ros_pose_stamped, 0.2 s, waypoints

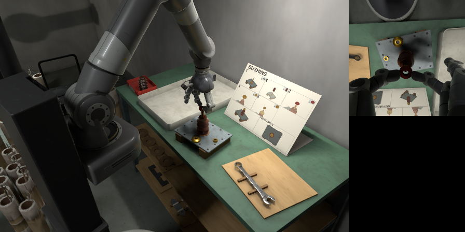R 575 14 195, 0 0 -100, 32 95 0, 23, tips 0 -26 158, 30 96 176, 0 20 160, -30 108 170. Base. Camera -218 -651 885, 56 60 -58, 70 -71 -6
pose: {position: {x: 0.5753, y: 0.0143, z: 0.1951}, orientation: {x: -0.163, y: -0.987, z: 0.001, w: 0.000}}
gripper: {position: 0.0228}
thumb: {thumb_x: 0.0000, thumb_y: -0.0265, thumb_z: 0.1582}
index: {index_x: 0.0303, index_y: 0.0957, index_z: 0.1756}
middle: {middle_x: 0.0000, middle_y: 0.0196, middle_z: 0.1601}
ring: {ring_x: -0.0303, ring_y: 0.1083, ring_z: 0.1701}
base: {forward: 0.0000, left: 0.0000, turn_left: 0.000}

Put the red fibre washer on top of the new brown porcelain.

pose: {position: {x: 0.5762, y: 0.0149, z: 0.1941}, orientation: {x: -0.163, y: -0.987, z: 0.001, w: 0.000}}
gripper: {position: 0.0082}
thumb: {thumb_x: 0.0000, thumb_y: -0.0214, thumb_z: 0.1560}
index: {index_x: 0.0303, index_y: 0.0954, index_z: 0.1758}
middle: {middle_x: 0.0000, middle_y: 0.0115, middle_z: 0.1568}
ring: {ring_x: -0.0303, ring_y: 0.1090, ring_z: 0.1697}
base: {forward: 0.0000, left: 0.0000, turn_left: -0.001}
